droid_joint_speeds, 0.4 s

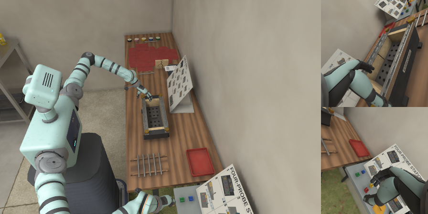R joints 65 90 -74 108 90 -45 37, 489 -353 1050, 0 0 -100, 96 28 0, 33, tips 13 17 105, 20 62 105, 5 62 106. L joints 46 96 -63 106 106 -35 4, 447 406 1019, 0 0 -100, -91 42 0, 81, tips 12 10 103, 18 -89 104, 4 -89 106. Torso joints 341. Base. Camera 430 -666 2026, 9 69 -72, 99 -13 0

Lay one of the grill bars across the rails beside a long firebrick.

[0.00, 0.00, 0.00, 0.00, 0.00, 0.00, 0.00, 0.60, 0.000, 0.000, 0.000, 0.000, 0.000, 0.000, 0.000, 0.000, 0.000, 0.03, 0.07, -0.02, 0.39, -0.57, 0.00, 0.73, 0.27, 0.000, -0.043, 0.004, 0.000, 0.041, 0.004, 0.001, 0.027, 0.001, 0.000, 0.000, 0.000, 0.000]
